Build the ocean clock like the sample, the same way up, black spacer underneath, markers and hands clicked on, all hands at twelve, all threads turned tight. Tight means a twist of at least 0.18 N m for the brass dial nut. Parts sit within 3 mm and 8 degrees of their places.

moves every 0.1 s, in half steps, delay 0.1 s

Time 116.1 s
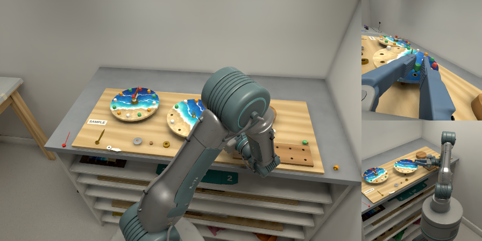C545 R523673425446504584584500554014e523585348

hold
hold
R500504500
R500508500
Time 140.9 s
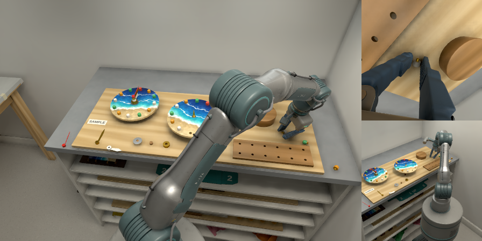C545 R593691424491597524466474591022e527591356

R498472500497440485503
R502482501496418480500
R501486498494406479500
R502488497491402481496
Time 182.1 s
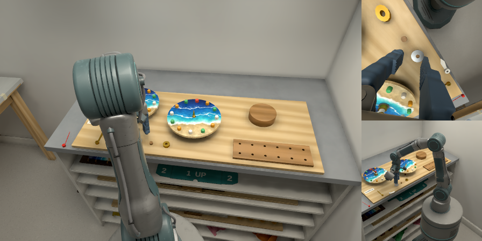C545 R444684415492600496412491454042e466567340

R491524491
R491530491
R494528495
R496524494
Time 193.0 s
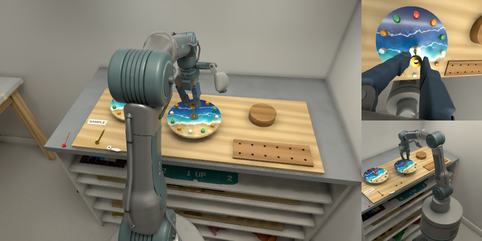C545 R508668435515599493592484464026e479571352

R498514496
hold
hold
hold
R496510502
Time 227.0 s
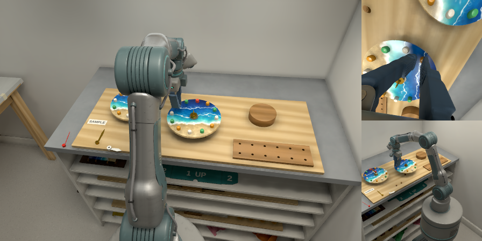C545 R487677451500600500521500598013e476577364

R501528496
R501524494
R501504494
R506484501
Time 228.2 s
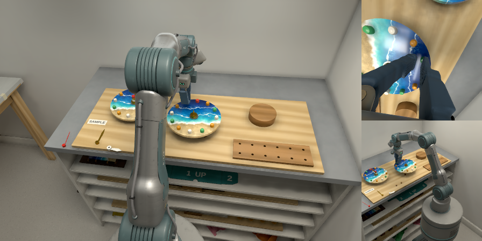C545 R497678458500600501521499598013e481580369

R499504494
R505484497
R545480499
R577490498
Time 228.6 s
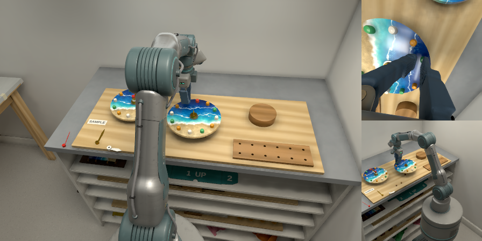C545 R499676458500600500521500598013e482581369

R563510497
R524522495
R499522494
R496526493
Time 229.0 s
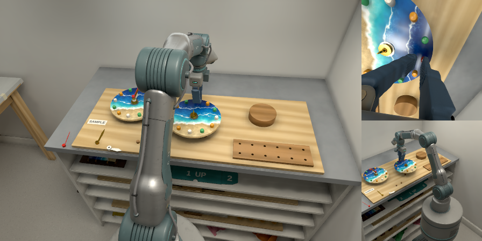C545 R509678458500600501521499598013e485582371

R496528491
R496522491
R496504493
R503484493
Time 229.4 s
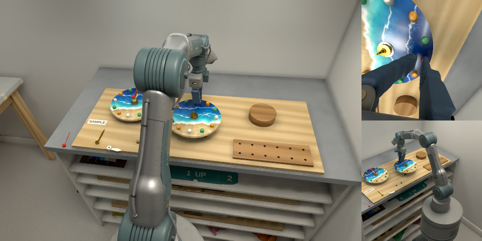C545 R509678458500600502521498598013e485582370

R538482478
R570488461
R554508466
R520522486
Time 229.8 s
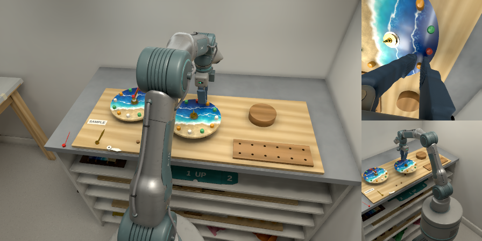C545 R519676453500600500521500598013e489580367

R498526498
R494526499
R494526499
R493522497
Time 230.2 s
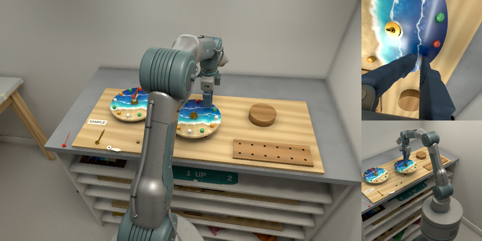C545 R520678452501600501521499598013e489581368

R496504499
R501484494
R520482461
R541490430
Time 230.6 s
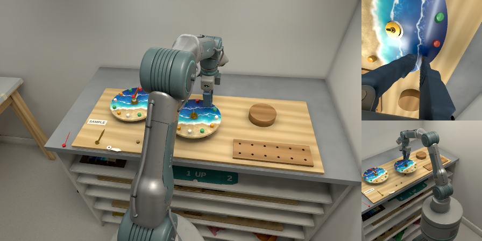C545 R520676452500600500521500598013e490579365

R533506442
R510520478
R496526499
R494526499
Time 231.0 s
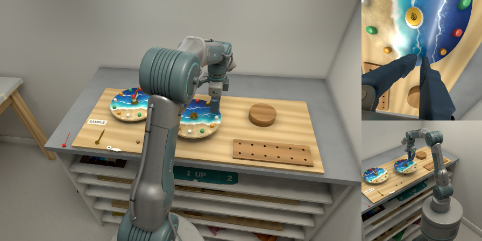C545 R526678442500600501521499598013e491577361

R492528500
R492522500
R492502500
R494482501
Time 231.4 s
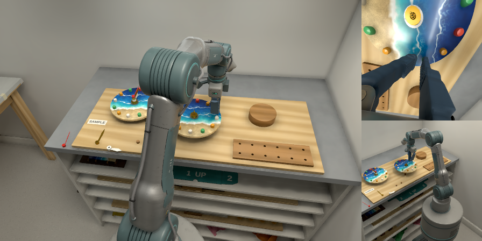C545 R526678442501600501521499598013e491577361

R496480501
R497486496
hold
R498496498
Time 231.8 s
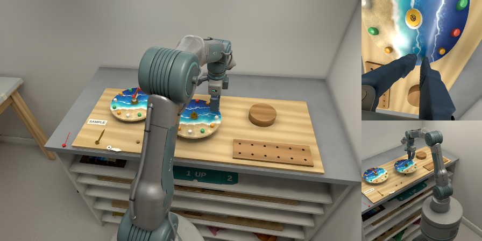C545 R526676442500600500521500598013e490577360

hold
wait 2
R496498499
hold
hold
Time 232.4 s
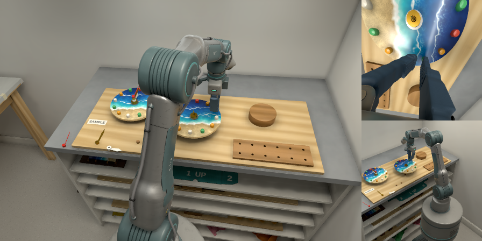C545 R526676443500600500521500598013e490577361

hold
R502498453
R505500413
R502508430
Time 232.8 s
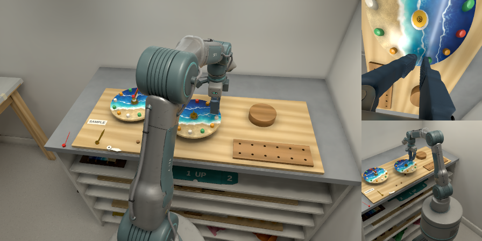C545 R526676434500600500521500598013e489573354

R497522476
R496528501
R492526502
R492526500
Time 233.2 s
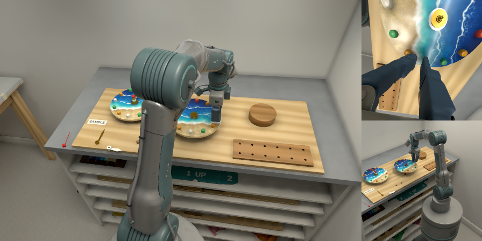C545 R526678431501600501521499598013e488573353

R492520500
R494500499
R494480491
R479480457
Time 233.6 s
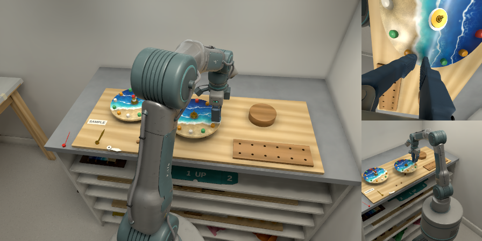C545 R526677430501600500521500598013e488573352

R464490426
R469506439
R485520479
R496528501
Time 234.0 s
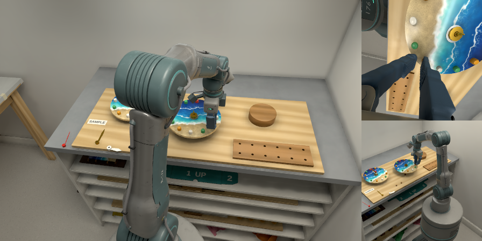C545 R521678420501600501521499598013e484569343

R498526502
R496526503
R497520505
R498502502
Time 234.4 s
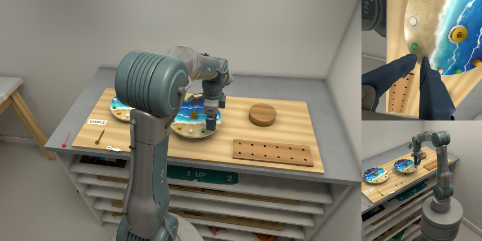C545 R521678420501600501521499598013e484569344

R493482497
R463480477
R431490455
R443506461
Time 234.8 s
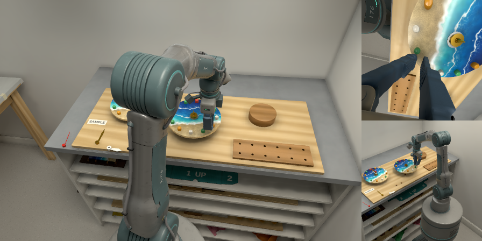C545 R513676415501600500521500598013e480567337

R479520486
R500526502
R501524504
R501526504
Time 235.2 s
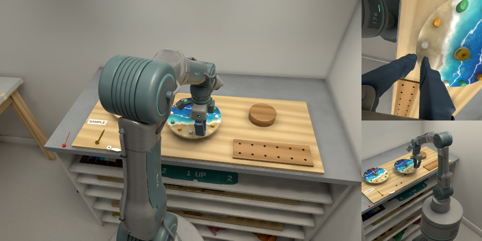C545 R510678413501600501521499598013e479567337

R501522504
R502502502
R494482499
R456480497
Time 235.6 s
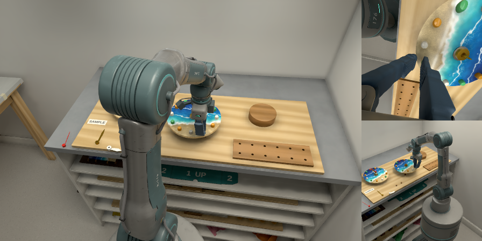C545 R510677414501600500521500598013e479567336

R421490494
R436508495
R475520499
R498524502
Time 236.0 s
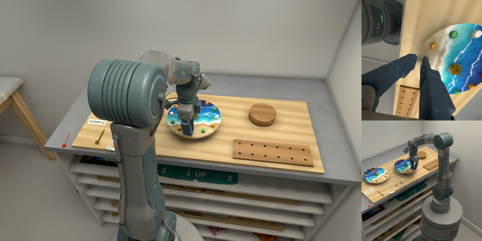C545 R499678413501600500521500598013e476566334

R503526504
R503526505
R504522507
R503502504
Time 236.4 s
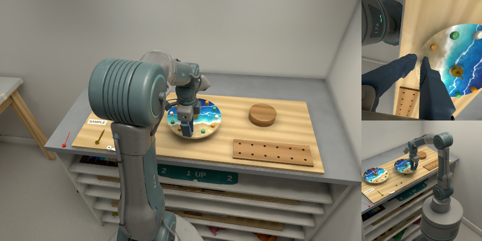C545 R499678413501600500521500598013e476566335

R495482503
R461480518
R429490533
R444510526
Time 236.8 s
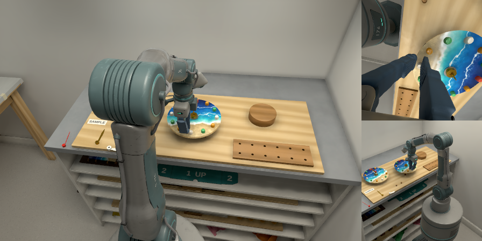C545 R491676417501600500521500598013e474566335

R480520510
R500524500
R502526500
R502526500
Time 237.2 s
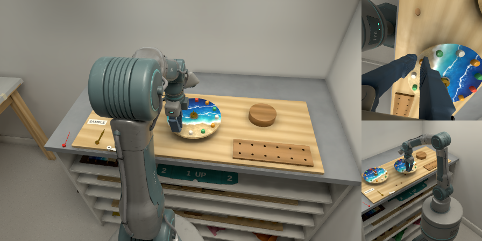C545 R488678419501600500521500598013e474567337

R504522501
R502502500
R497482505
R477480537
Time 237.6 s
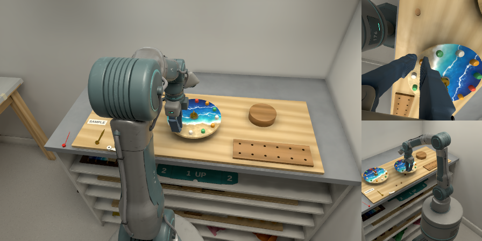C545 R488677419500600500521500598013e474567337

R458490564
R465510550
R487520517
R502522498
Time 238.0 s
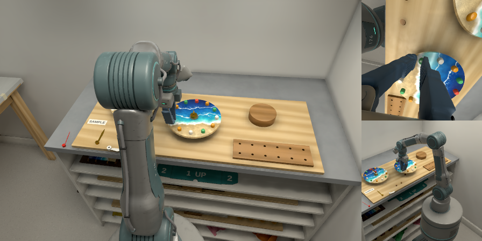C545 R482678429501600500521500598013e473569345

R504526497
R504526497
R505522497
R503502495
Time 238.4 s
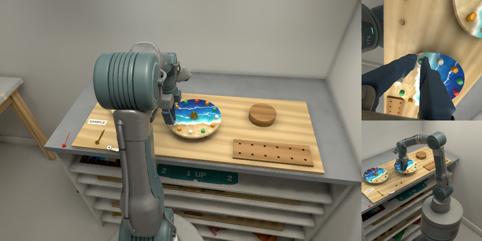C545 R482678429500600501521499598013e474569345

R501482496
R501472494
R498472492
R499484494
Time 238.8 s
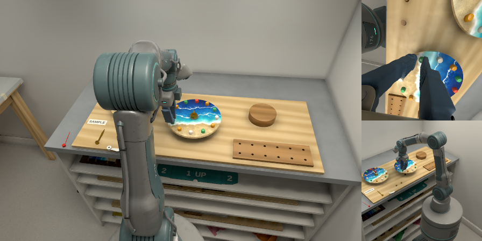C545 R482674428500600500521500598013e473568343

hold
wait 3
R501498496
hold
hold
